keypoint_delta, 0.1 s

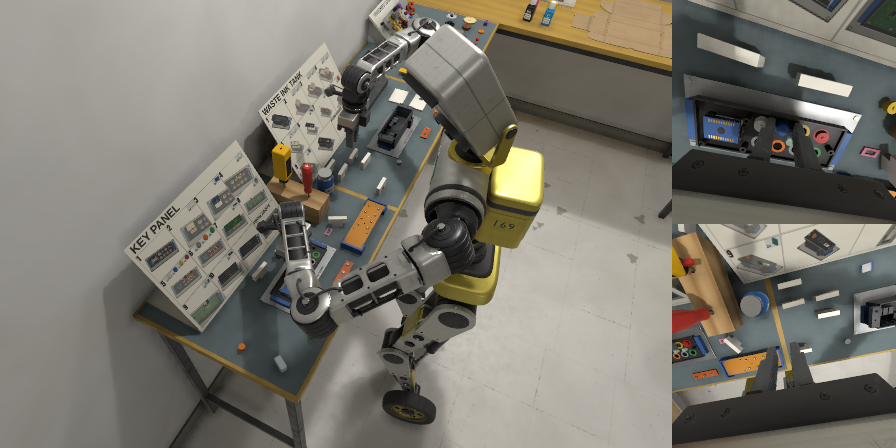R 63 908 1032, 0 100 1, 44 0 90, 18. L -92 1078 718, 0 100 0, 44 0 90, 25. Base. Camera 1960, 1 78 62, 100 -2 0

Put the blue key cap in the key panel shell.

R500500500 L499500499502500505498500495 B500500500
